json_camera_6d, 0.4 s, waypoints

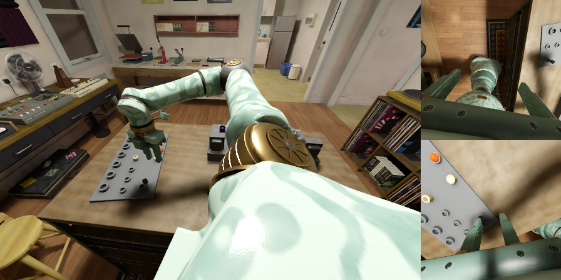R -204 63 559, 2 78 63, 93 22 -30, 33. L -346 122 126, 0 78 63, 31 -60 74, 110. Base. Head -72 39. Camera 550, 0 -78 -63
{"right": {"position": [-0.204, 0.063, 0.559], "rotation": [0.369, -0.589, 0.719, 0.929, 0.219, -0.297], "gripper": 0.033}, "left": {"position": [-0.346, 0.122, 0.126], "rotation": [-0.951, -0.195, 0.240, 0.309, -0.596, 0.741], "gripper": 0.110}, "base": [0.000, 0.000, 0.000], "head": [-1.257, 0.682]}

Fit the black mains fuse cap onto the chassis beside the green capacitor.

{"right": {"position": [-0.255, 0.122, 0.579], "rotation": [0.424, -0.567, 0.706, 0.905, 0.263, -0.333], "gripper": 0.033}, "left": {"position": [-0.347, 0.122, 0.126], "rotation": [-0.951, -0.191, 0.243, 0.309, -0.594, 0.743], "gripper": 0.110}, "base": [0.000, 0.000, 0.000], "head": [-1.256, 0.682]}
